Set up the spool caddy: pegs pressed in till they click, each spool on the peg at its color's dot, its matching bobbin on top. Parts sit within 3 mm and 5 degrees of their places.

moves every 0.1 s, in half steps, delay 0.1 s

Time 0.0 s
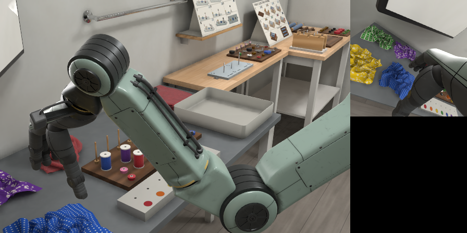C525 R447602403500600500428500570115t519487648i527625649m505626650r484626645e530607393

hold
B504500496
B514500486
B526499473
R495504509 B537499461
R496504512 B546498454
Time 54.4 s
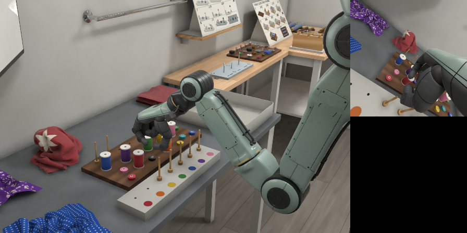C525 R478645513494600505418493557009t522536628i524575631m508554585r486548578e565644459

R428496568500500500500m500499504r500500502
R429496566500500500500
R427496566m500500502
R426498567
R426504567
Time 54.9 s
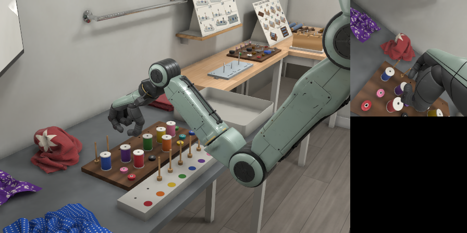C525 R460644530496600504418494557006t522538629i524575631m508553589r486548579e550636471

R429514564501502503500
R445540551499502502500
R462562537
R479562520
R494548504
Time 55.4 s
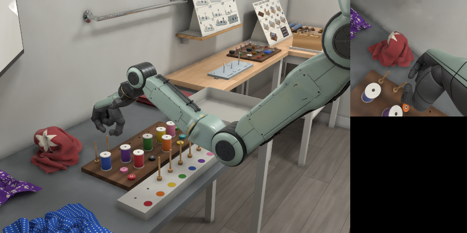C525 R445654544496600502418496557006t522539629i524575631m508553590r486548579e539626480

R501528498502500501500
hold
hold
Rt500501500i500498500
Rt500504500i500495500
R501500498
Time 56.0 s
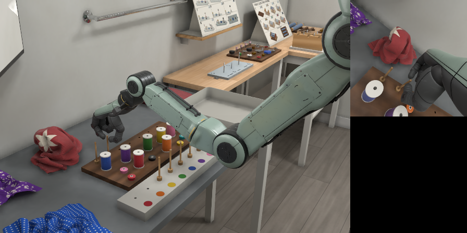C525 R445659544496600503418495557006t522539629i524575631m508553590r486548579e540627480

Rt500503500i500495500
Rt500503500i500495500
Ri501495500
Rt500503500i501495500
Rt500504500i500495500
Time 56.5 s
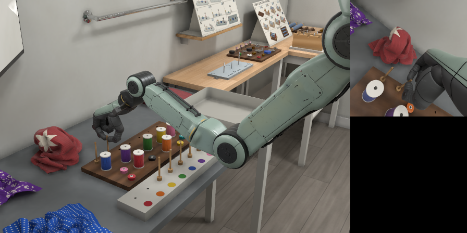C525 R445659544496600503418495557000t522544629i525567631m508553590r486548579e540628479

Rt500501499i500498499
Rt501504497i501496497m500500497r500500497
Rt502507496i502493495m500500496r500500496
Rt501507496
Rt501508496i501493496m500500496r500500497
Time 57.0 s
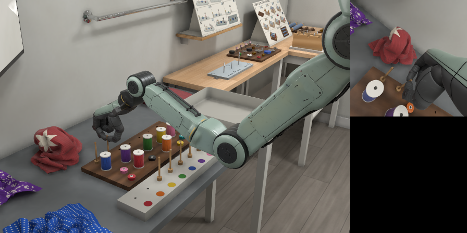C525 R445659544496600503418495557000t522545628i525565631m508553587r486548577e540628479

Rt501507497m500500496r500500497
Rm500500496r500500497
Rm500500496r500501497
Rm500500496r500501497
R500496500
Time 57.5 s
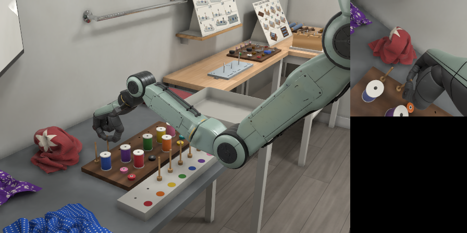C525 R445659544496600503418495557000t522546628i525564630m508553580r486549572e540628479

R502484494m500500497r500501497
R507472488
R523466468502500501500m500501498r500501498
R539466445
R553476426
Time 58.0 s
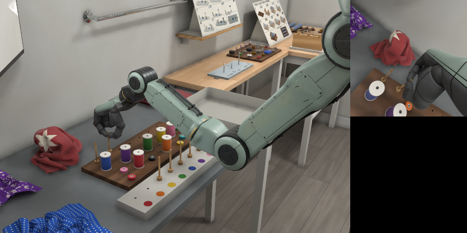C525 R448653539495600504418494557000t522546628i525564630m508553576r486551568e544631475

R559486416500500500500
R561494410
R563498411
R564500409
R564502409500500500500
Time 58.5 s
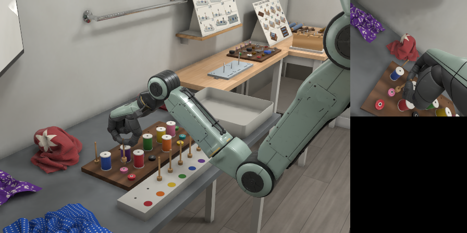C525 R463649518494600505419492557000t522546628i525564630m508554576r486551568e556640463

R561502410
R560502414
R546504432499498497500
R533508455
R516506476
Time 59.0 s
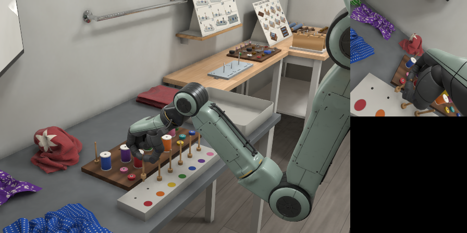C525 R480650494493600506418491557000t522546628i525564630m508554576r486551568e575647449

R505502493
R500500500500500500500
R500500500500500500500
hold
R501504498
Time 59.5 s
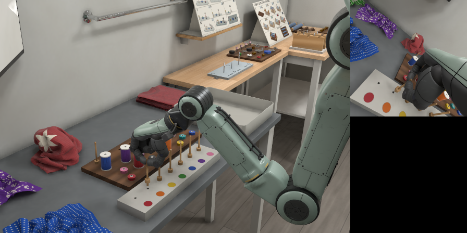C525 R481650492494600506418491557000t522546628i525564630m508554576r486551568e575647448

R499508497
R499508497
R500506500
R500506500
R500506500
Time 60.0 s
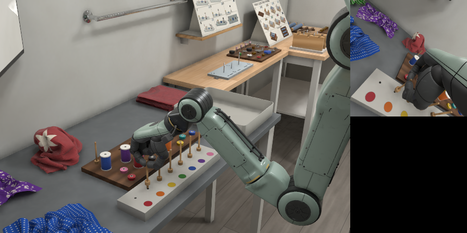C525 R481652492494600506418492557000t522546628i525564630m508554576r486551568e576647448

R500506500
R500506500
hold
hold
hold
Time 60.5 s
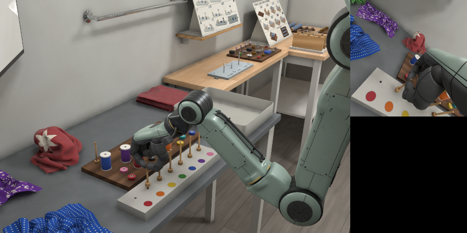C525 R481653492494600506418492557000t522546628i525564630m508554576r486551568e577647448

R501504503t502513493i502488493m500500501r500501501
R502506505t504520488i504482488
R503508503t504522487i502479486
R502510501r500500499
R500514500t506522487i503479485m500500499
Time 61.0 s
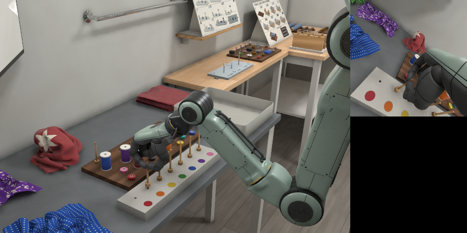C525 R481654492493600506418491557000t520546628i526564631m508554577r486552569e578647448

R500516500
R502516501
R502520501
R500522500
R500520500
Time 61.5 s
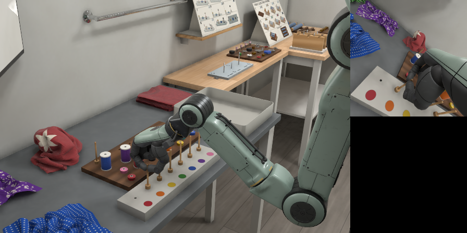C525 R481656492493600506418491557000t521546628i525565631m508554576r486551567e579647447

hold
hold
R502510501t503511494i502488493
R502506501t500501500i500499500
R499502502t500499500i500501500
R499500502
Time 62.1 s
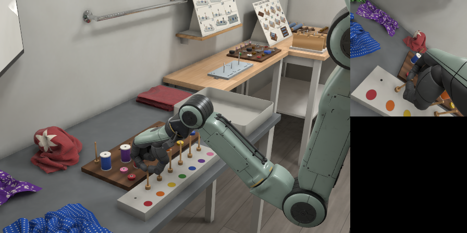C525 R481656492493600506418491557000t520546627i525564631m508554576r486551567e579647447

R502498501t500499500i500501500
R500492500t500499500i500501500
R499470502t501495500i500505500m500500501r500500501
R493450508t502491501i499510499m500499506r500498506
R469454529498500499500t502493501i499507500m500498509r500499506
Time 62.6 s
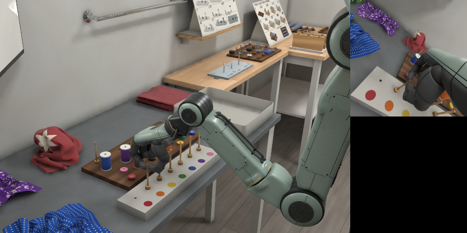C525 R481652493494600506418491557001t521542628i525569631m508554577r486551568e575647449

R446466550t501497501m500499509r500499507
R430480563t500501500m500500507r500499506
R426492567t500502500r500498505
R426496567500500500500r500499503
R429496566500500500500m500500501
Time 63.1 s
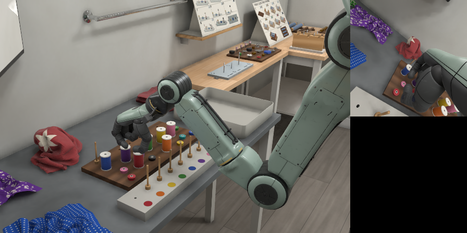C525 R466645506495600505418493557007t522537629i524575631m508552588r486549578e558642458

R426496567m500500501
R426498567
R427502566499500502500
R430512563
R445540551
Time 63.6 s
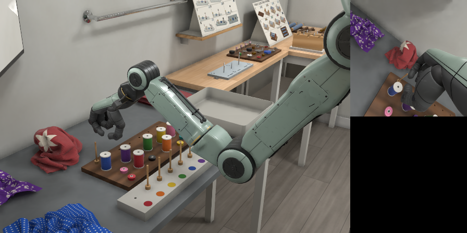C525 R444645526496600503418495557006t522538629i524575631m508552589r486548579e538628473

R462564537
R480562518501502503500
R494548504
R499528497502500501500
hold
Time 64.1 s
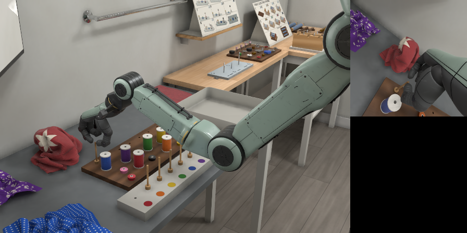C525 R437658533496600503418495558006t522538629i524575631m508552589r486548579e537627475

hold
hold
R503500499t500501500i500498500
Rt500504500i500495500
Ri500495500
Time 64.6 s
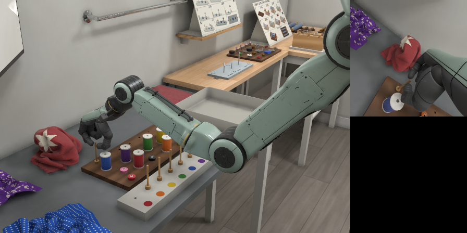C525 R437659533496600503418495557004t522540629i524573631m508552589r486548579e537628474

Rt500504500i500495500
Rt500503500i501495500
Rt500503500i501494500
Rt500503500i501494500
Rt500500499i500499499
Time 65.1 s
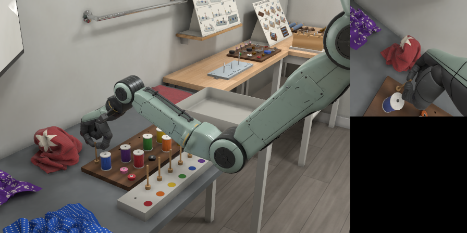C525 R437659533496600503418495557000t522544629i525565632m508552589r486548579e537628474

Rt500503498i500498498m500500499r500500499
Rt501506496i501495496m500500496r500500497
Rt501507496i501493496r500500496
Rm500500496
Rt501507498m500500496r500500497
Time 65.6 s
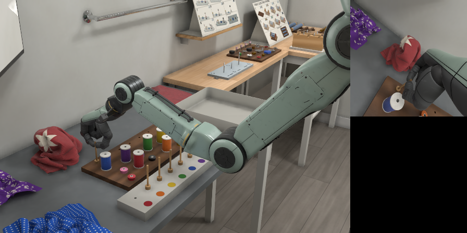C525 R437659533496600503418495557000t522545628i525564630m508552585r486548575e537628474

Rm500500496r500500497
Rm500500496r500501497
Rm500500496r500501497
hold
Rt501506497i501493497m500500497r500501497
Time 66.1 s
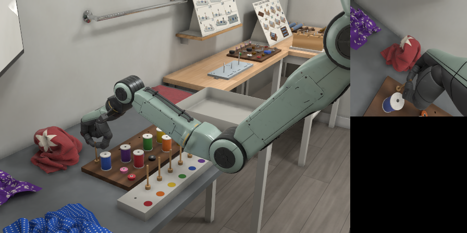C525 R437659533496600503418495557000t522546628i525564630m508553579r486549571e537628474

R500498500
R500486500m500501498r500501498
R501470498
R503450497m500501499r500501499
R505434493
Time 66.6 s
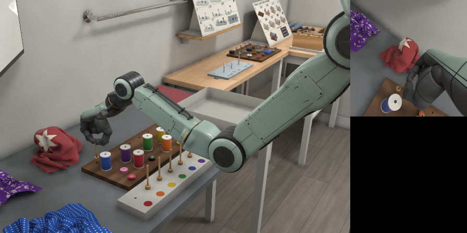C525 R437653532496600503418494557000t522545628i525564631m508554576r486551568e536627475

R514422480502500501500
R526422463
R540444443
R551472426
R556500419
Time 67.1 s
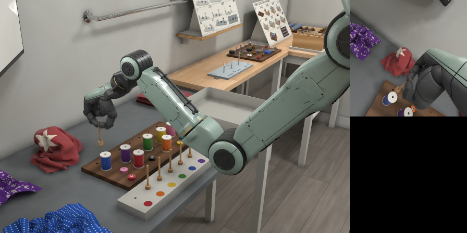C525 R446636520494600505418492557000t522545628i525564631m508554576r486551568e538630470

R558516420
R556524419498500499500
R556526419500500500500
R556526419
R556528419
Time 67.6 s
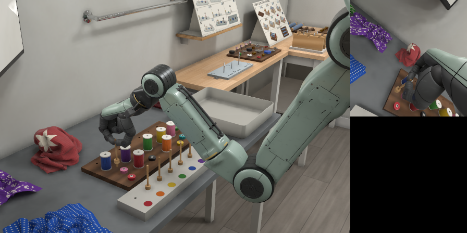C525 R461641498493600506419491557000t522545628i525564631m508554576r486551568e554641456

R555532421
R551534426
R538532446
R523530468501498498500
R510520485
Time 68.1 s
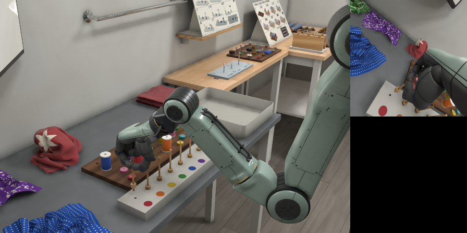C525 R473649481494600506418491557000t522545628i525564631m508554576r486551568e570646447

R502506494498500499500
hold
hold
R500504500
R499508497
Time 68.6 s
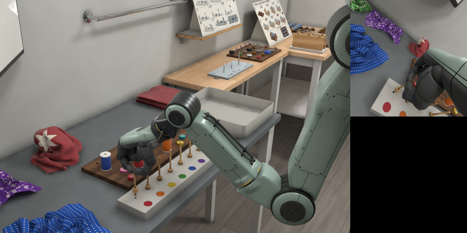C525 R473650481494600506418492557000t522545628i525564631m508554576r486551568e571646447

R501508498
R500508500
R500506500
R500504500
R500506500
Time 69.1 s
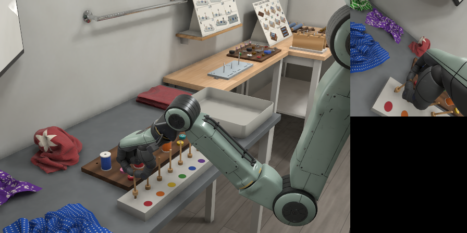C525 R473652480494600505418492557000t522545628i525564631m508554576r486551568e572646447

R500506500
R500504500
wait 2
R501504503t502509496i502491495
R502506505t503516492i503485490m500500502r500500501
R500508504t504521487i505480485m500500501
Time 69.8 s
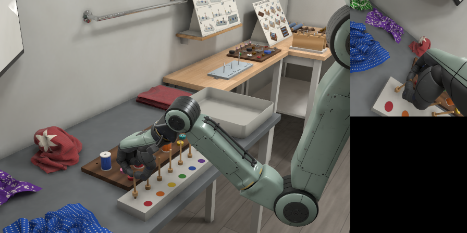C525 R473653481494600505418492557000t522546628i525564631m508554576r486551568e573647447

R499510502t504521487
R499514502t504522487i504479485m500500499r500500499
R499514502
R502516501
R502520501
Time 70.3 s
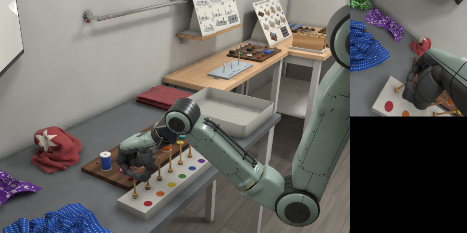C525 R473655481494600505418492557000t522546628i525564630m508554576r486551568e574647446

R499522502
R499522502
hold
hold
R502510501t502511494i502488493
